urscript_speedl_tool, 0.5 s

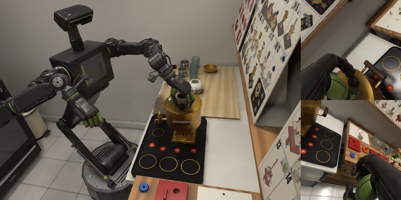R -301 570 689, 0 100 0, 83 0 -55, 8, tips 17 31 106, 18 64 108, 7 43 74, -10 41 66, -22 39 60. L 71 578 787, -1 100 1, -90 -1 44, 32, tips 14 -23 124, 24 -71 126, 6 -71 126, -10 -41 60, -22 -41 54. Base. Camera 827, -7 56 82, 99 12 0

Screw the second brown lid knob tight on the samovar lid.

speedl(in_tool([-0.001, 0.000, 0.000, 0.00, 0.00, 0.00]), a=5) # right
rq_move(235) # right
set_thumb([0.000, 0.000, 0.000]) # right
set_index([0.000, 0.000, 0.000]) # right
set_middle([0.000, 0.000, 0.000]) # right
set_ring([0.000, 0.000, 0.000]) # right
set_little([0.000, 0.000, 0.000]) # right
speedl(in_tool([0.003, -0.004, 0.000, -0.01, 0.00, -0.81]), a=5) # left
rq_move(167) # left
set_thumb([0.002, 0.000, 0.000]) # left
set_index([0.000, 0.000, 0.000]) # left
set_middle([0.000, 0.000, 0.000]) # left
set_ring([0.000, -0.002, 0.008]) # left
set_little([0.000, 0.002, 0.005]) # left
set_base([0.000, 0.000, 0.000])
